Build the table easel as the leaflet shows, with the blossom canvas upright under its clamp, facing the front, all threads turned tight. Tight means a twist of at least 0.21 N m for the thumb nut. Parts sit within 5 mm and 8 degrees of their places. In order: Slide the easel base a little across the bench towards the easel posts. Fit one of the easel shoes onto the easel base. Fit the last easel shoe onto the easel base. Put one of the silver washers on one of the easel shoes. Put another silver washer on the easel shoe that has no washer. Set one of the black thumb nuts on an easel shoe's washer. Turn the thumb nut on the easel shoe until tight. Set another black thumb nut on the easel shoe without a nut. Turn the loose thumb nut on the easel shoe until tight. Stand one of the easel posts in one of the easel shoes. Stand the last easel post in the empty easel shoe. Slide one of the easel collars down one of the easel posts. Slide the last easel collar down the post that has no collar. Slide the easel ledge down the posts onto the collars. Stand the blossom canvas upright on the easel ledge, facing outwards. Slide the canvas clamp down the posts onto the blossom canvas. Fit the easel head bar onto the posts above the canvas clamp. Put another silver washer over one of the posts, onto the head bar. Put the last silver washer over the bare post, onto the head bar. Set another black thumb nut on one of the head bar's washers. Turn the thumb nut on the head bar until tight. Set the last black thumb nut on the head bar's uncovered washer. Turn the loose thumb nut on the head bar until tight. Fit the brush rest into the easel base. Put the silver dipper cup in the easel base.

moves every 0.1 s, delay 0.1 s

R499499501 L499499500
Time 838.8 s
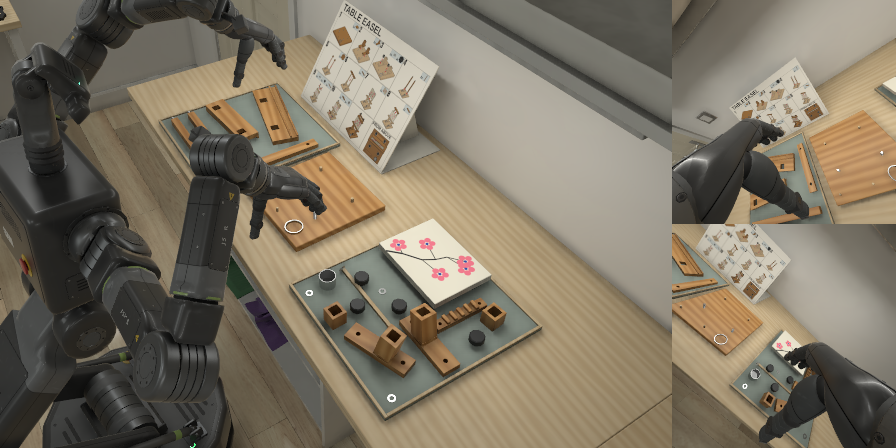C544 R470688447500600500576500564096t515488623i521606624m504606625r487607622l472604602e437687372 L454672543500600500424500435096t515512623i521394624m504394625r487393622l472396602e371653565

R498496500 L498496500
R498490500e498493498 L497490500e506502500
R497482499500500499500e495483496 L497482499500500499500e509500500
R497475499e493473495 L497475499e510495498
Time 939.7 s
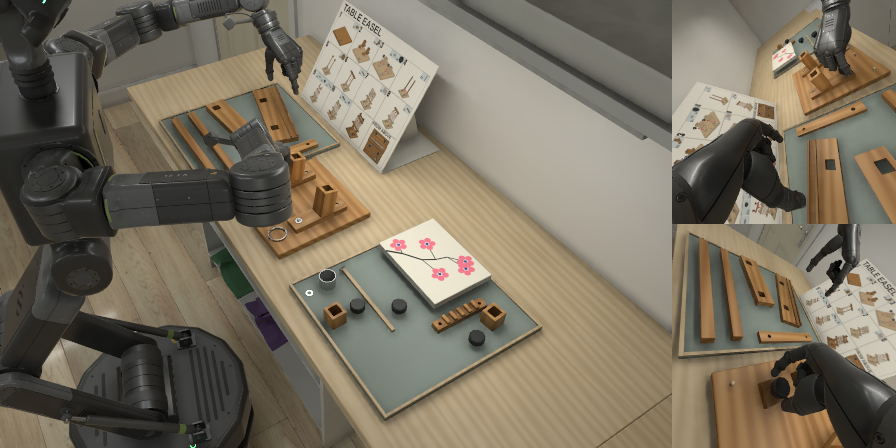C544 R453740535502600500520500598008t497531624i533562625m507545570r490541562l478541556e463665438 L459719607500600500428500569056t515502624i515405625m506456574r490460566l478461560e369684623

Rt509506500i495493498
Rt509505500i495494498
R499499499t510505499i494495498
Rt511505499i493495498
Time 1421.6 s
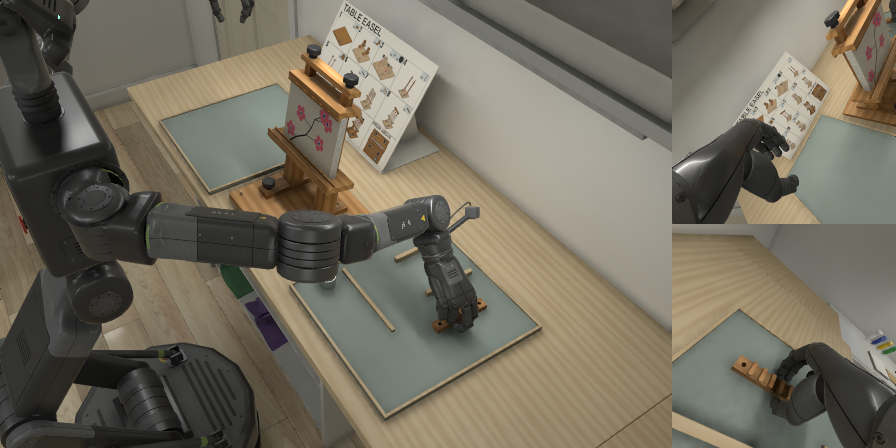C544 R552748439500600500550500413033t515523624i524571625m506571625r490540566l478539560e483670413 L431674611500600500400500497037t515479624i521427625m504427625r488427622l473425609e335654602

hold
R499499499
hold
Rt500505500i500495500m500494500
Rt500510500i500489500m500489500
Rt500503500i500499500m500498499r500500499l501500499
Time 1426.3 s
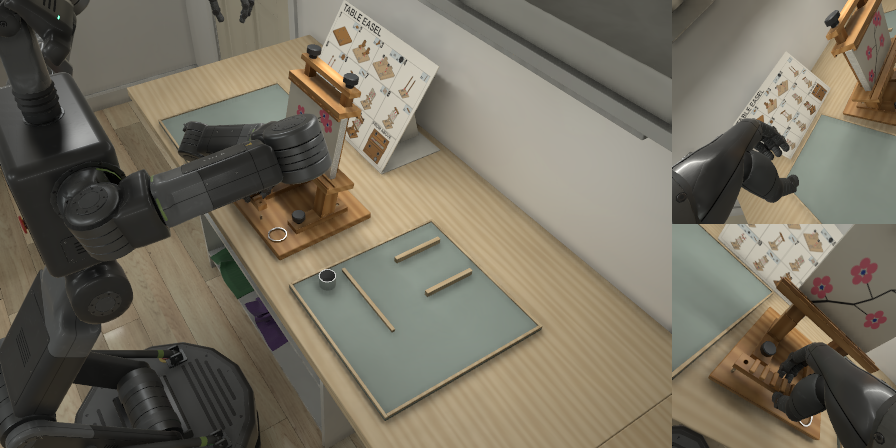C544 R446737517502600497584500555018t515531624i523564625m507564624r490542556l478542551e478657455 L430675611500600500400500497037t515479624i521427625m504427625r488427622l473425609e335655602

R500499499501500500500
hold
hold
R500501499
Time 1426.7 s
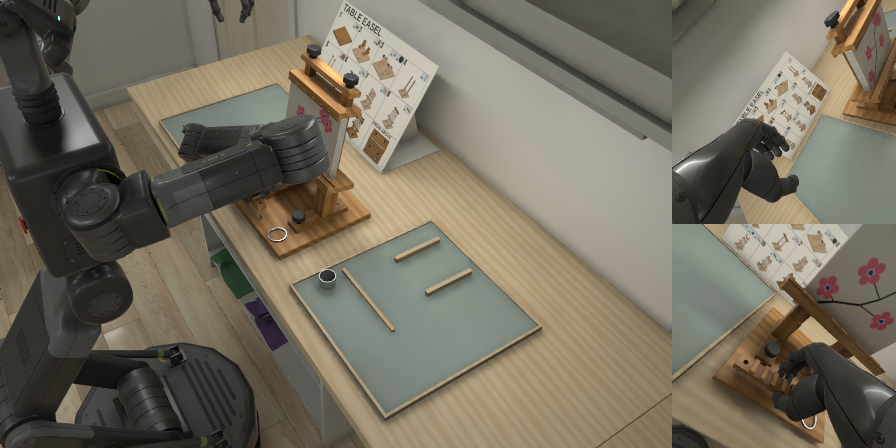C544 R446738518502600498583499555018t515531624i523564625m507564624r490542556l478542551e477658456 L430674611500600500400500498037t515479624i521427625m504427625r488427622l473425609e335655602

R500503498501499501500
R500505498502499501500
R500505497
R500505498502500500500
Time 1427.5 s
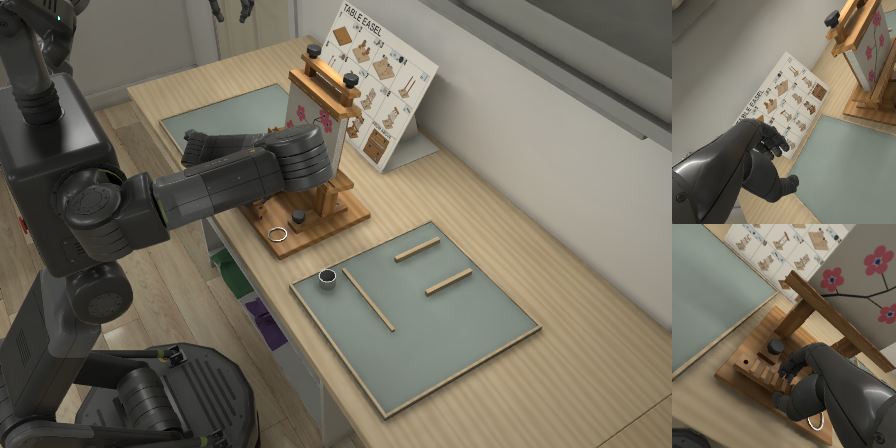C544 R446742518501600501583499556018t515531624i523564625m507564624r490542556l478542551e479661455 L430674611500600500400500497037t515479624i521427625m504427625r488427622l473425609e335655602

R500505498
R500505498501500500500
R500505499
R500499499
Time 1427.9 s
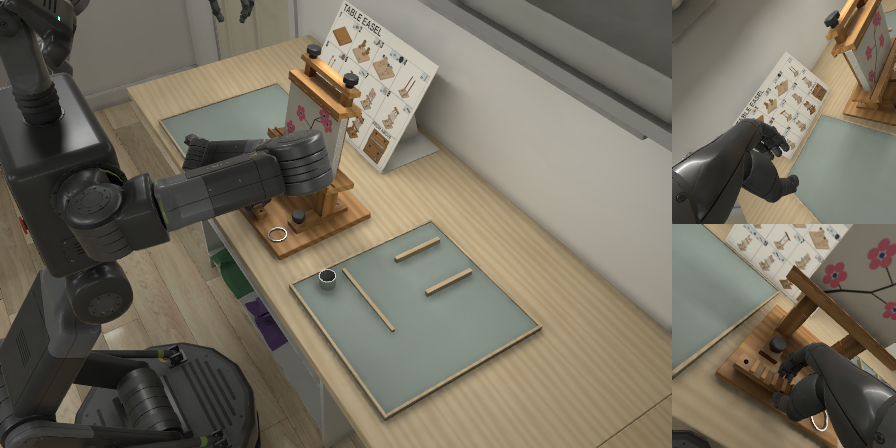C544 R446744518501600503582498557017t515531624i523564625m507563624r490542556l478542551e479663454 L430674611500600500400500497037t515479624i521427625m504427625r488427622l473425609e335655602

hold
R500495499
hold
hold
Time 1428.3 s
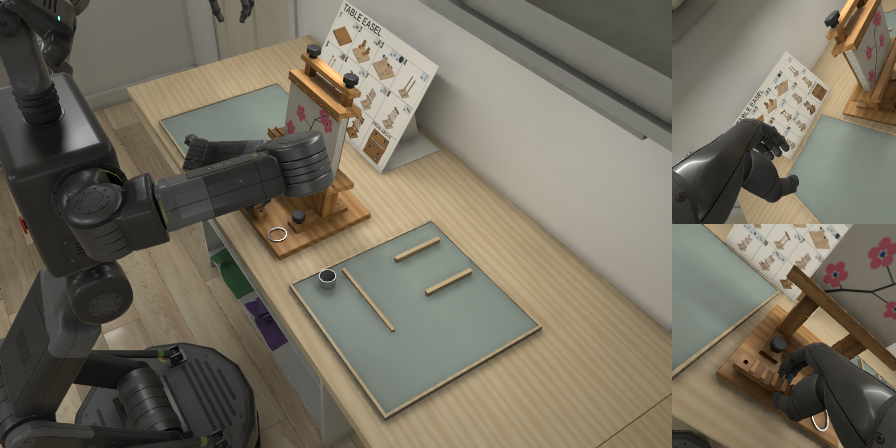C544 R446744518500600503582498557018t515531624i523564625m507563624r490542556l478542551e479663454 L430674611500600500400500497037t515479624i521427625m504427625r488427622l473425609e335655602

hold
R500496499
R500494499
R500494498
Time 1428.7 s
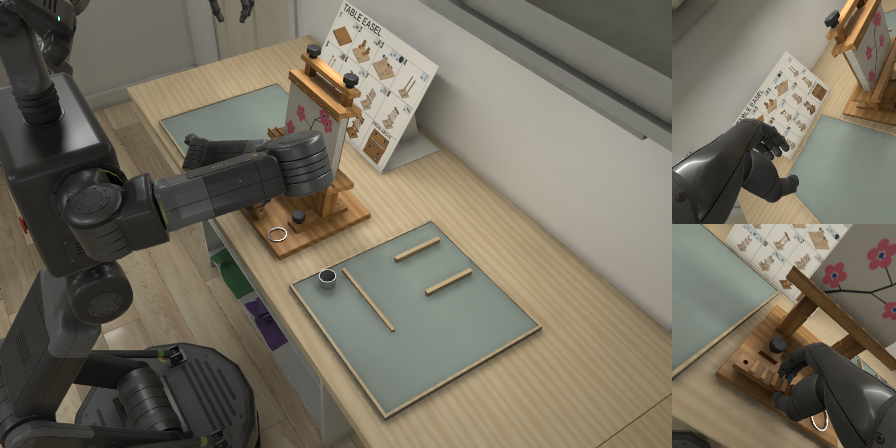C544 R446743518500600503582498557018t515531624i523564625m507563624r490542556l478542551e479663454 L430674611500600500400500497037t515479624i521427625m504427625r488427622l473425609e335655602

hold
hold
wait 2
R499502500
R499504500
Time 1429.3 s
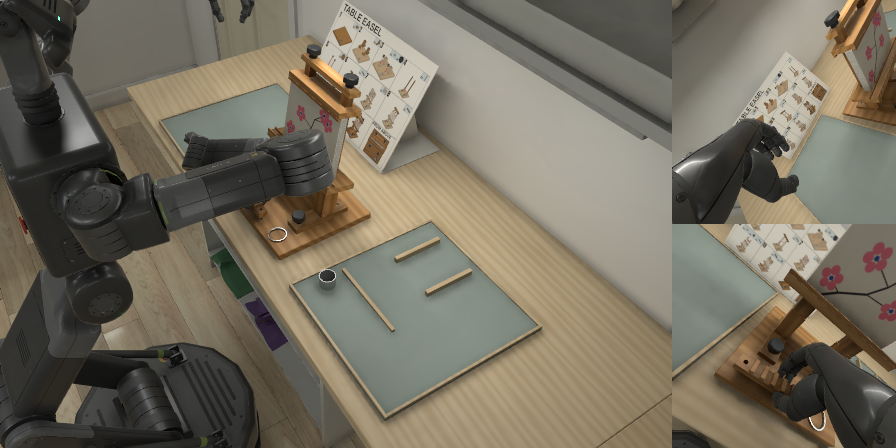C544 R446742518500600503582498557018t515531624i523564625m507563624r490542556l478542551e479662453 L430674611500600500400500498037t515479624i521427625m504427625r488427622l473425609e335655602

R499505499
R500504499
R500504499
R500505499
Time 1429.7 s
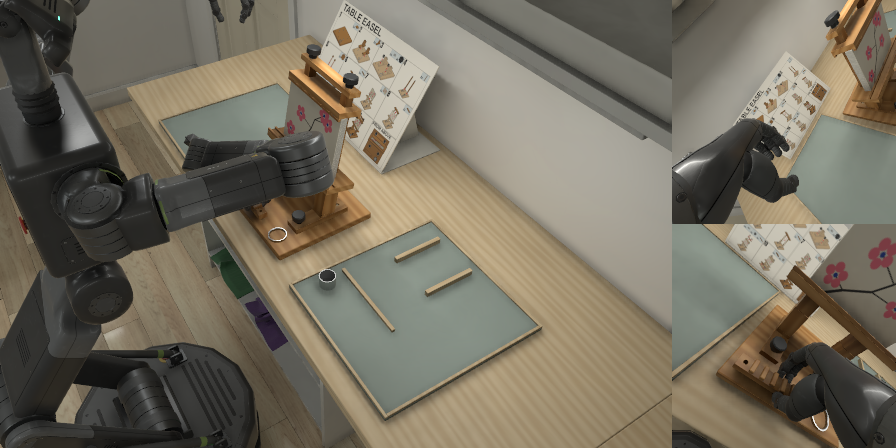C544 R446744518500600503582498557018t515531624i523564625m507563624r490542556l478542551e479664454 L430674611500600500400500497037t515479624i521427625m504427625r488427622l473425609e335655602

R500505499
R500504499
R500502499
hold
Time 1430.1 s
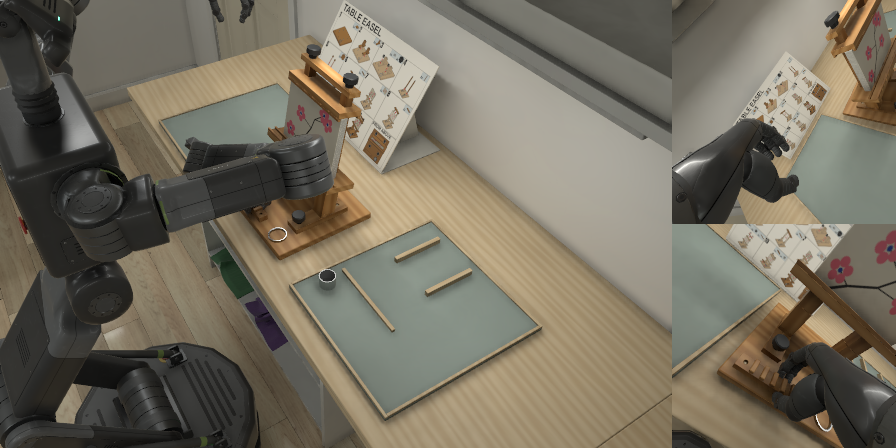C544 R446746518500600503582498557018t515531624i523564625m507563624r490542556l478542551e479665454 L430674611500600500400500497037t515479624i521427625m504427625r488427622l473425609e335655602

hold
Rt500507498i500497499m500496499
Rt500499500i500499500m500499500
Ri500501500m500501500
Rt500499500i500502500m500502500
Rt500498500i500503500m500503500
Rt500497500i500503500m500503500
Rt500495500i500503500m500503500
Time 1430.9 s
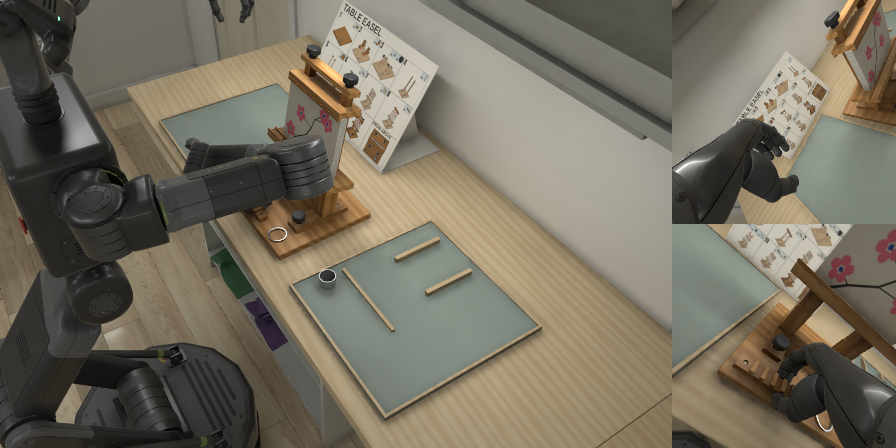C544 R446746518500600503582498557023t515529624i523567625m507566625r490542556l478542551e479666454 L430674611500600500400500497037t515479624i521427625m504427625r488427622l473425609e335655602

hold
Rt500495500
hold
hold
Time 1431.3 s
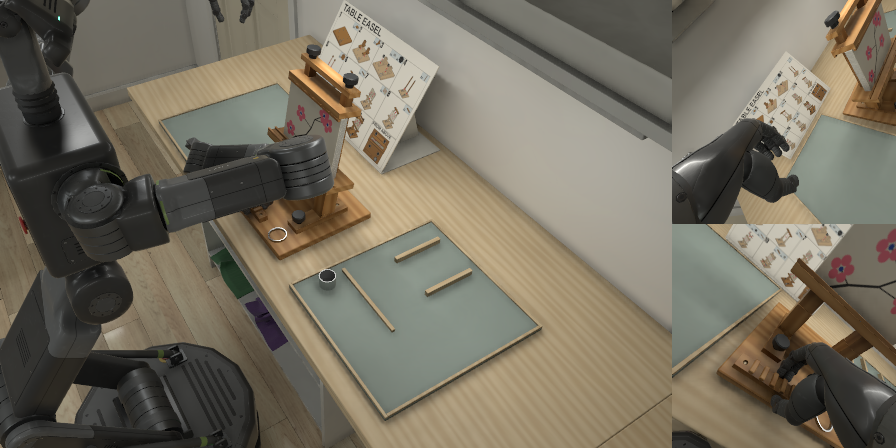C544 R446746518500600503582498557029t515525623i523569625m507569625r490542556l478542551e479666454 L430674611500600500400500497037t515479624i521427625m504427625r488427622l473425609e335655602

Rt500498501
Rt500500501m500501500r500499502l500499501
Rt500501500
hold
R500498498t500498500i500503500m500503500r500500502l501499502
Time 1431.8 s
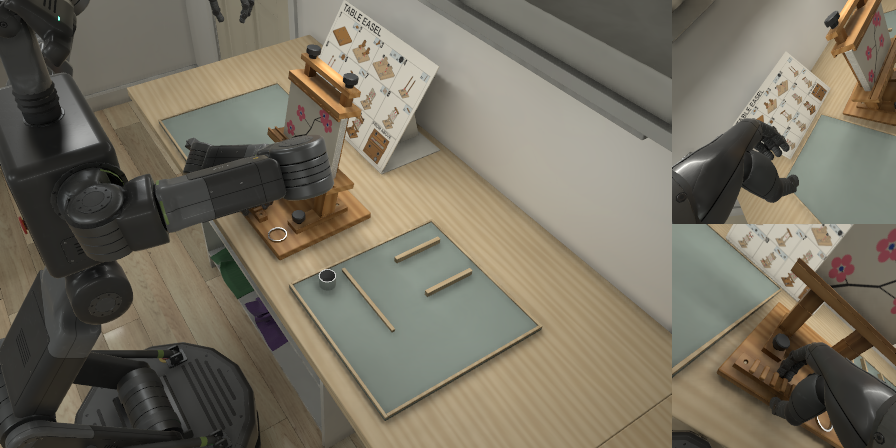C544 R446746518500600503582498557031t515524624i523569625m507569625r490541558l478541552e479666454 L430674611500600500400500497037t515479624i521427625m504427625r488427622l473425609e335655602

R500491497500502500500t500493500i500508500m500508500l501498503
R502482496500505500500m500508501r500499506l501498503e500487498
R505473492500507500500t500495500i500505500l501499505e500481494
R510470486500509500500r500500504e501479487 Le499501500
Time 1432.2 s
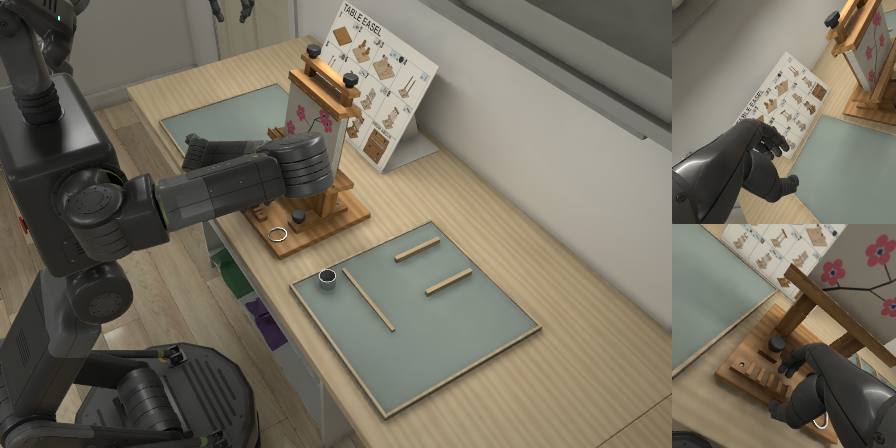C544 R446742517500600503585498553044t515518624i524576625m507577625r490540562l478539555e479664454 L430674611500600500400500497037t515479624i521427625m504427625r488427622l473425609e335655602

R515472479500511500500r500500502e504481478
R521474472499514500500r500500502l500500502e505484472
R526479465499518500500e504487469
R530482461499523500500e506489464
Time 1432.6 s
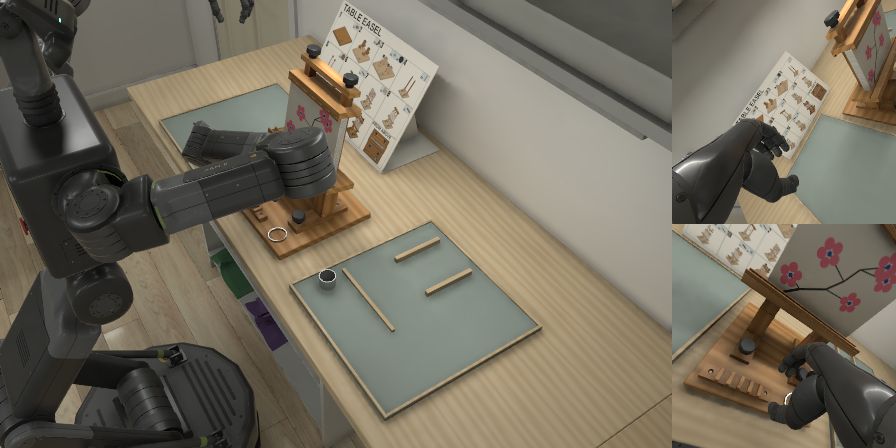C544 R452732509501600502592499540046t515516624i524577625m507578626r490540566l479539559e480657447 L430674611500600500400500497037t515479624i521427625m504427625r488427622l473425609e336655602

R531490460499525500500e504495467
R531493461499527500500e503498469
R530496463499527500500e503501470
R529498463499527500500e502503471
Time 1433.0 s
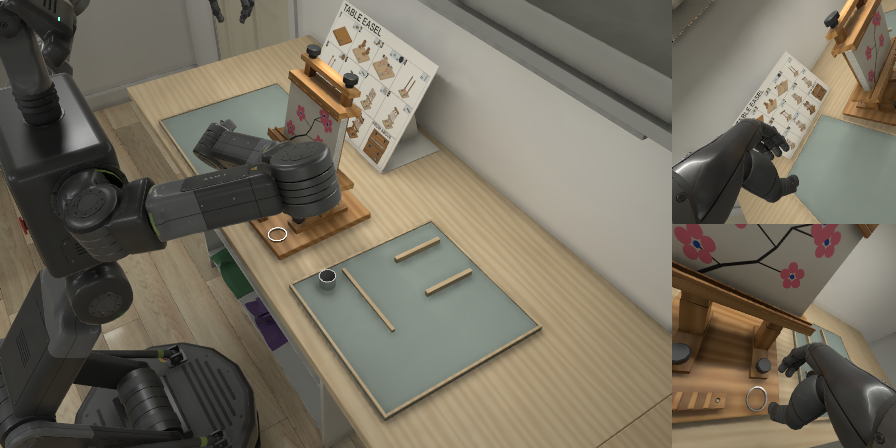C544 R464728494501600501600499508046t515516624i524577625m507578626r490540566l479539560e482654433 L430674611500600500400500498037t515479624i521427625m504427625r488427622l473425609e335655602

R531500461499526500500e501503467
R533503458499526500500e500505463
R535505456500524500500e497507460
R535507455500522500500e495506458
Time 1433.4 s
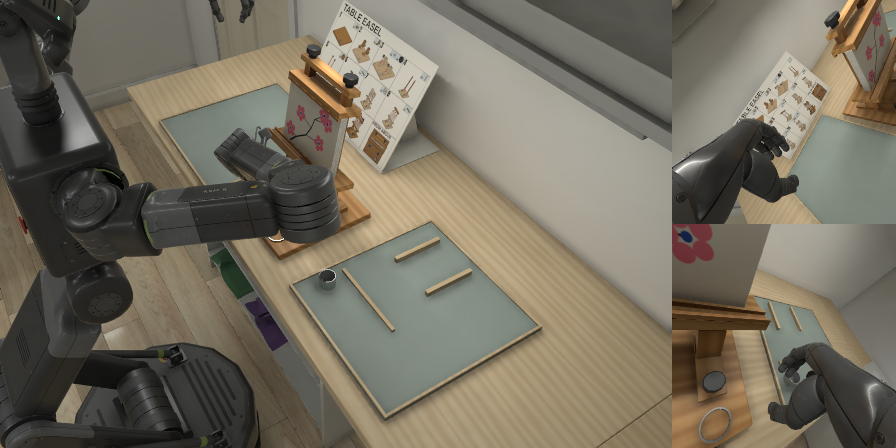C544 R476729480501600500596499473046t515516624i524577625m507578626r490540566l479539560e482655421 L430674611500600500400500497037t515479624i521427625m504427625r488427622l473425609e335655602

R531509459500517500500
R526510467499512500500
R517511478499508500500
R510511487
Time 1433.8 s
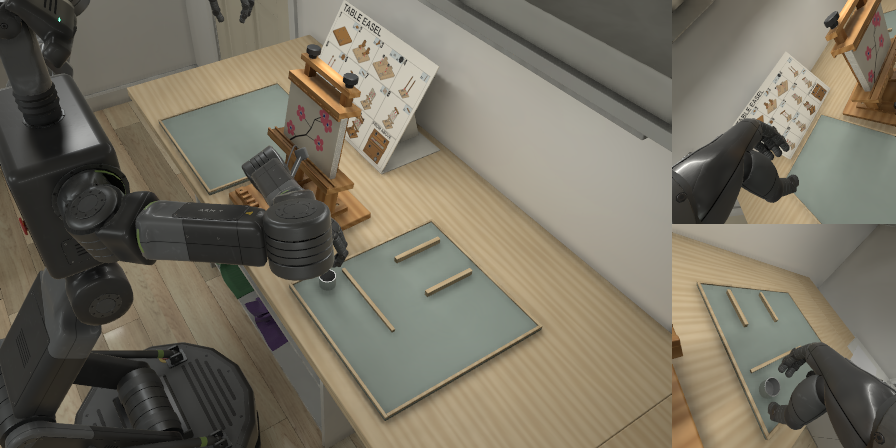C544 R487733465500600500589500454046t515516624i524577625m507578626r490540566l479539560e480658406 L430674611500600500400500497037t515479624i521427625m504427625r488427622l473425609e335655602

R504507494500502500500
hold
hold
hold
R499506500
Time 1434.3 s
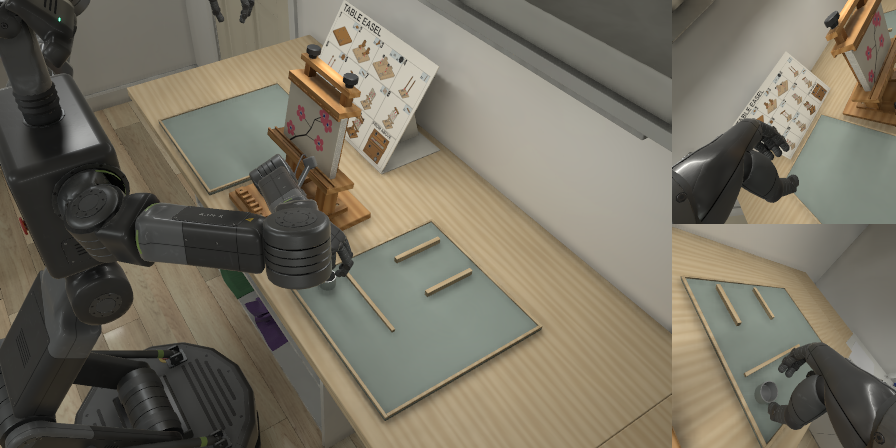C544 R489735463500600500587500451046t515516624i524577625m507578626r490540566l479539560e480660403 L430674611500600500400500497037t515479624i521427625m504427625r488427622l473425609e335655602

R499514500501500499500
R499520499
R499522499
R500520499
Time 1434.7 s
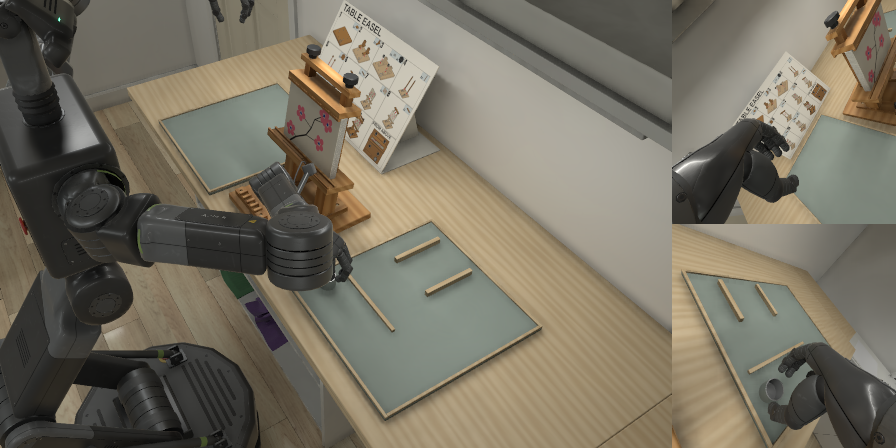C544 R489741463501600501587500451046t515516624i524577625m507578626r490540566l479539560e480663404 L430674611500600500400500497037t515479624i521427625m504427625r488427622l473425609e335655602

R500516499e502505505
R499509499
hold
hold
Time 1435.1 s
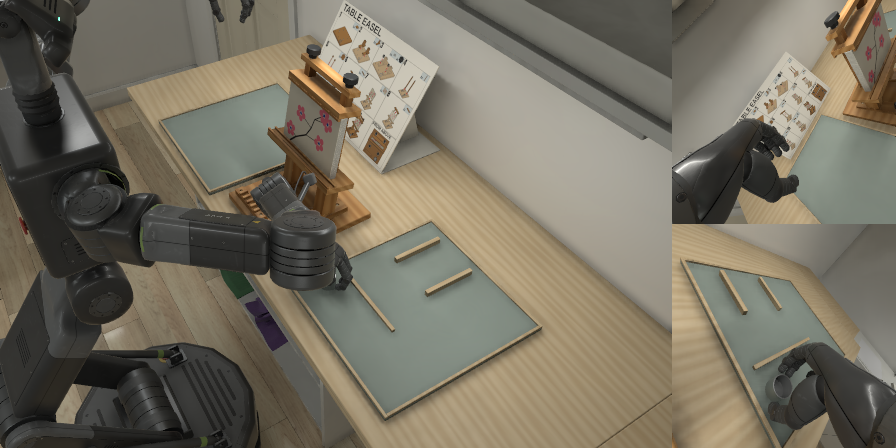C544 R489746463501600501587500451046t515516624i524577625m507578626r490540566l479539560e481665406 L431674611500600500400500497037t515479624i521427625m504427625r488427622l473425609e335655602

R500499499
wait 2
Rt500502501i500498501m500497500
Rt500508501i500493501m500491500
Rt500505500i500494500m500494500
Rt500506499i500497499m500497499r500500499l500500499
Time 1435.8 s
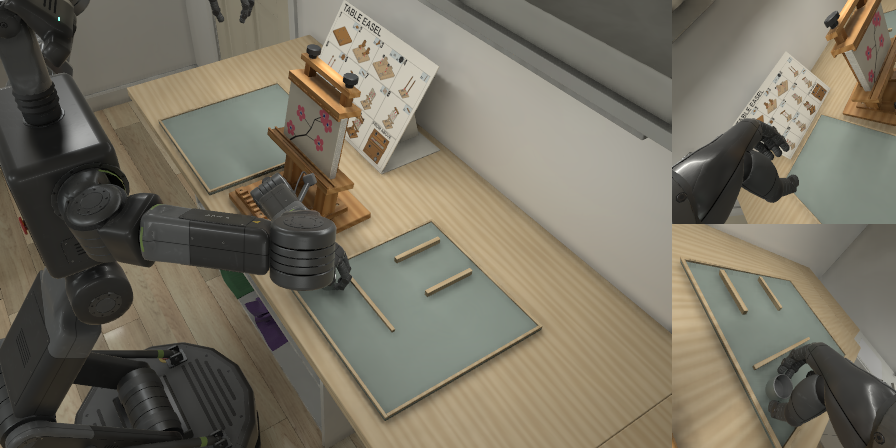C544 R489746463501600501587500451037t515521625i524573626m507572626r490540566l479539560e481665406 L430674611500600500400500497037t515479624i521427625m504427625r488427622l473425609e335655602

Rt500502500i500497500m500497500r501500500l501500500
Rt500503500i500495500m500495500
Rt500498500m499500500
Rt500503499i500500499m500499499r499500500
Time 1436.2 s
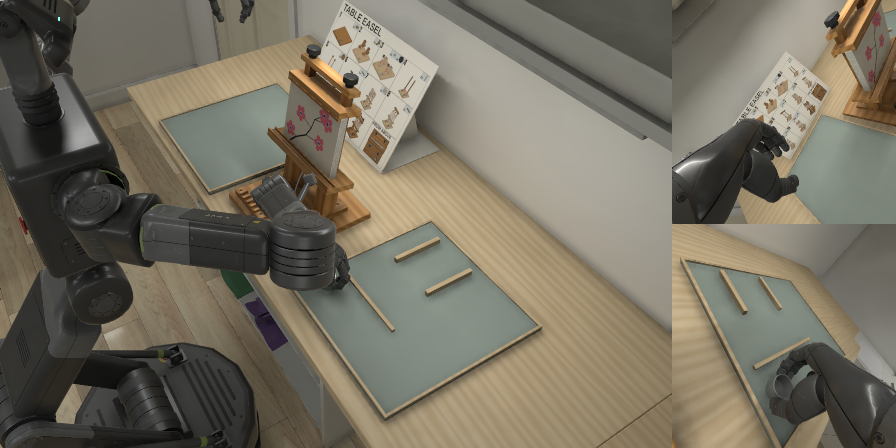C544 R489746463501600501587500451032t515523625i524569626m507569626r491540566l479539560e481665406 L430674611500600500400500497037t515479624i521427625m504427625r488427622l473425609e335655602

Rt501509498i500499499m500498499r499500498l500501498
Rt501511498m500496499r500500497l500500497
Rt500508499i500497500r500500497
Rr500500497l501500497
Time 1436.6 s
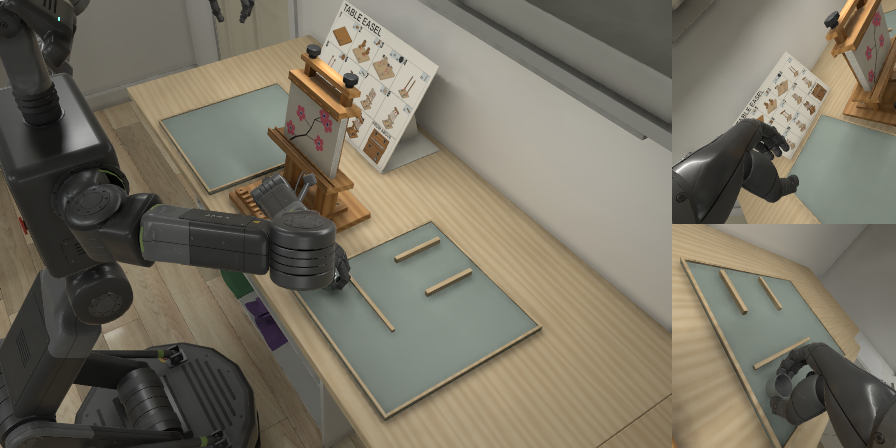C544 R489746463501600501587500451030t516524624i524570625m506570625r490540564l479539557e481665406 L430674611500600500400500497037t515479624i521427625m504427625r488427622l473425609e335655602

Rr500500497
Ri499496499r500500497l501501498
Rr500500497l500500498
hold
R499494499t501508498r500501497l500500498
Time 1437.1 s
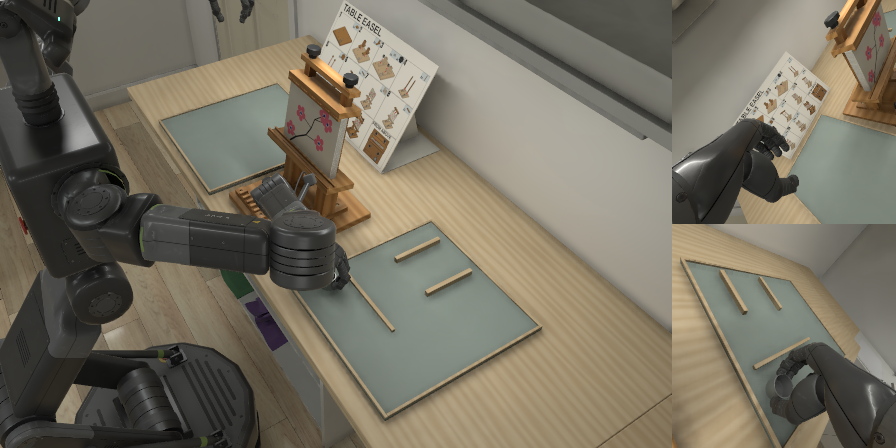C544 R489746463501600501587500451030t515524624i524569625m506569625r490540560l479540554e481665406 L430674611500600500400500497037t515479624i521427625m504427625r488427622l473425609e335655602

R500485499
R498478501500499500500
R496478504r499501499l500501499
R489481511500497500500
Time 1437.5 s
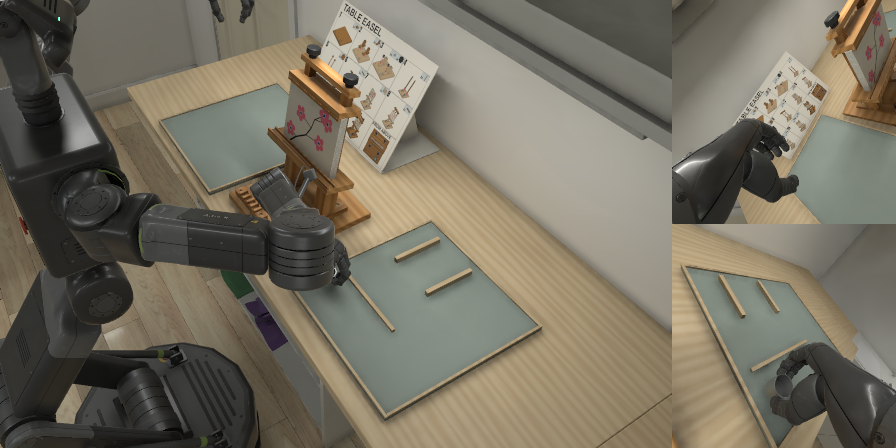C544 R489742463501600501587500451030t515524624i524569625m506569625r490541557l479540552e480663405 L431674611500600500400500497037t515479624i521427625m504427625r488427622l473425609e335655602

R482484520500496500500
R473487530500493500500r500502499l500501499e506491535
R465490540499489500500e507491549
R460493545499486500500e505493557
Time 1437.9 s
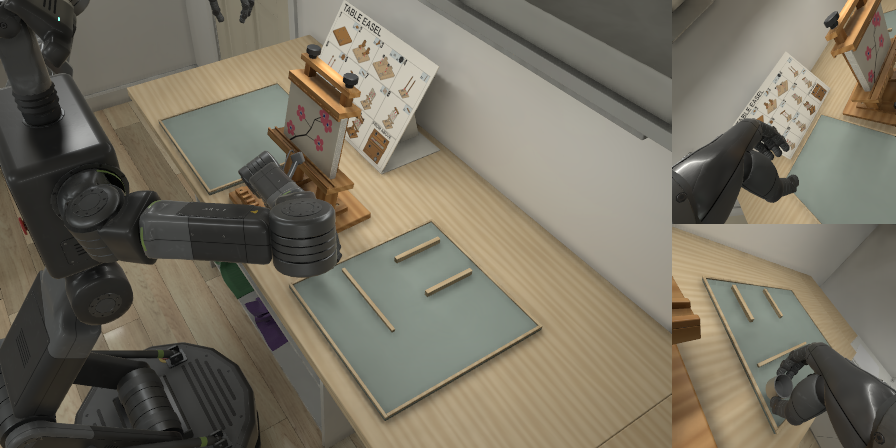C544 R484736469501600501589500455030t515524624i524569625m506569625r490542557l478541552e482661411 L430674611500600500400500497037t515479624i521427625m504427625r488427622l473425609e335655602

R458497548500485501500e502500560
R461502544500487501500m500495498e499504558
R464507539500490501500e495508555
R472511529500493500500t501509498e494508545
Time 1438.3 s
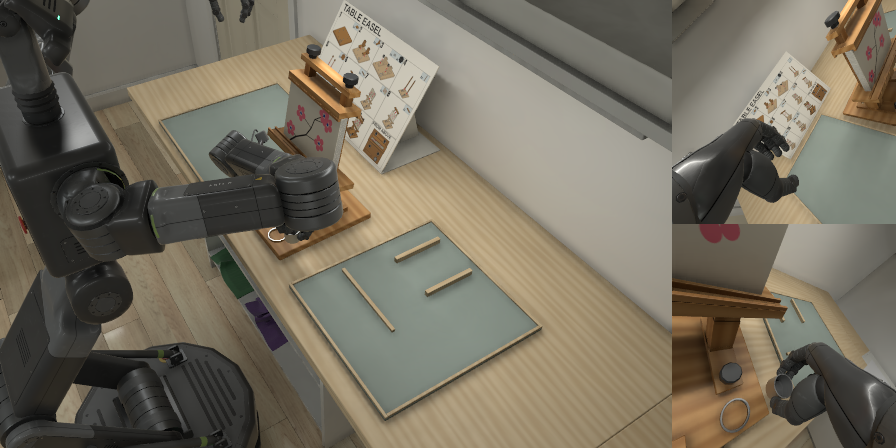C544 R468735488500600500596499473030t515524624i524569625m506569625r490543556l478541551e483659433 L430674611500600500400500497037t515479624i521427625m504427625r488427622l473425609e335654602

R483511518501496500500t501510498e496508527
R492509508501498500500
R497504502
R499501499
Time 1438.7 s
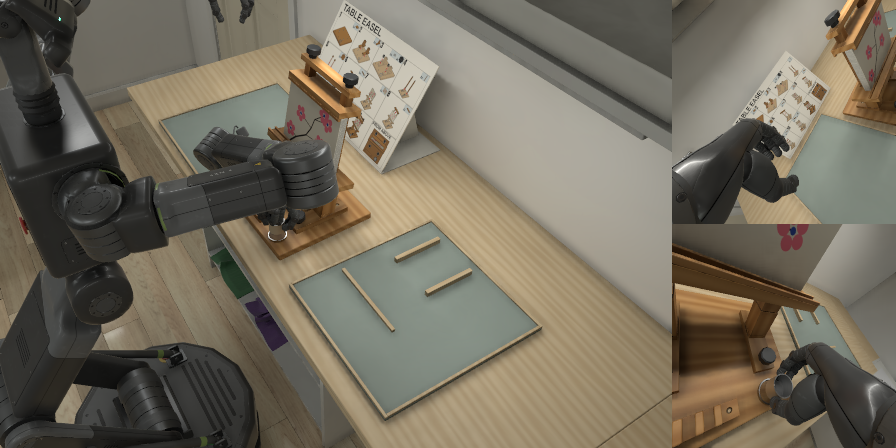C544 R460739497501600500598499479030t516524624i524569625m506569625r490543556l478541551e481663446 L430675611500600500400500497037t515479624i521427625m504427625r488427622l473425609e335655602

hold
hold
hold
hold
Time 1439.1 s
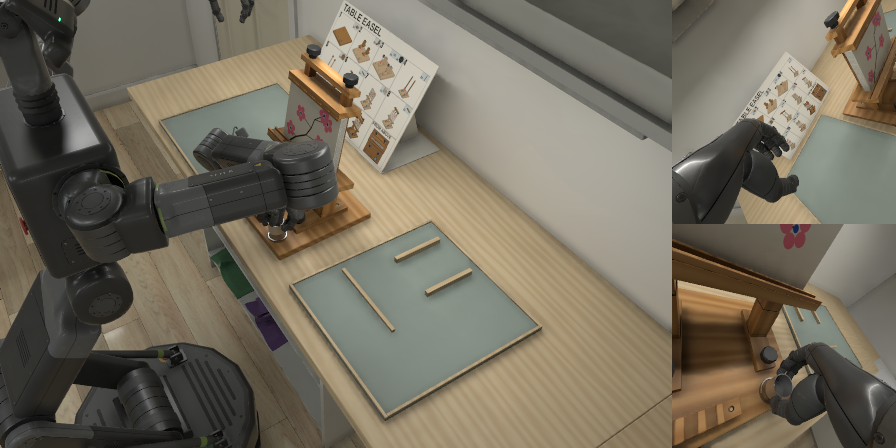C544 R460739497500600500598500480030t516524624i524569625m506569625r490543556l478541551e481663446 L430674611500600500400500498037t515479624i521427625m504427625r488427622l473425609e335655602

hold
R500500498
hold
hold
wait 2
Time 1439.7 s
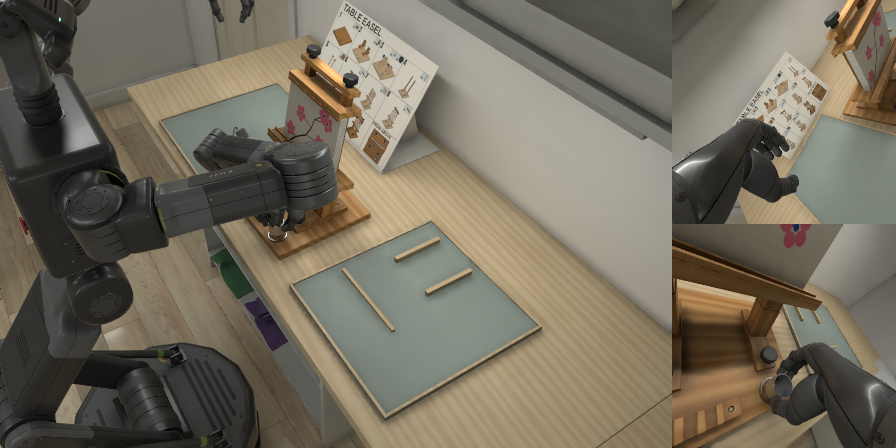C544 R460740497500600500598500480030t516524624i524569625m506569625r490543556l478541551e481663446 L430674611500600500400500497037t515479624i521427625m504427625r488427622l473425609e335655602

R500501498
R500503498
R500505498
R500506499
R500505499
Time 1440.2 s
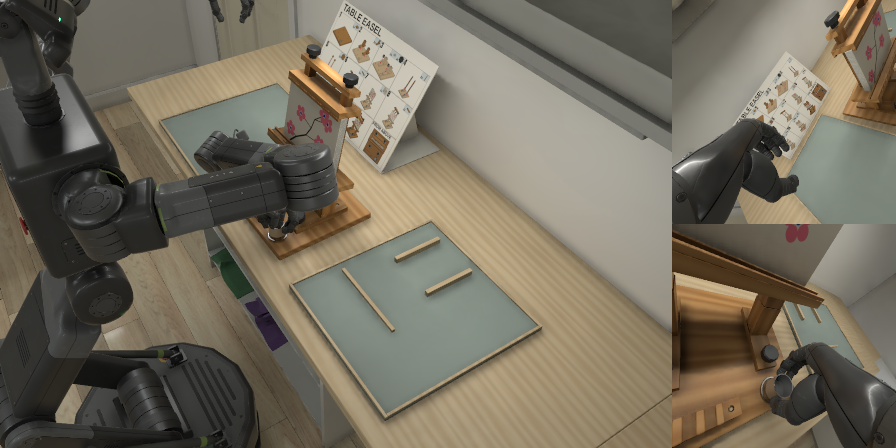C544 R460741497500600500598500480030t516524624i524569625m506569625r490543556l478541551e481664446 L430674611500600500400500497037t515479624i521427625m504427625r488427622l473425609e335655602

R500505499
R500504499
R500505498
R500503498
